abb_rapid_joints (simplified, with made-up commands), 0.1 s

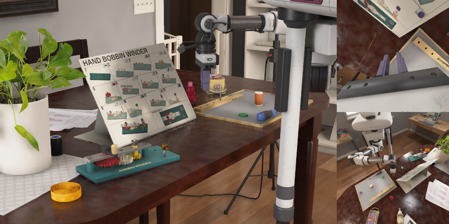R joints 36 105 -79 118 -72 92 5, 611 179 128, 0 1 -100, 98 -19 0, 20. Torso joints 661. Base. Camera -1139 999 583, 90 -35 -27, -37 -93 -1
MoveAbsJ [36.2,105.2,-79.2,118.5,-71.7,91.5,4.7], v10, fine, tool0;
g_MoveTo 20.1;
Set_torso [660.8];
Set_base [0.0,0.0,0.0];

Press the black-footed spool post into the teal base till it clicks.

MoveAbsJ [39.9,105.0,-80.5,113.8,-72.9,92.3,3.4], v400, fine, tool0;
Set_base [-0.1,0.0,0.0];
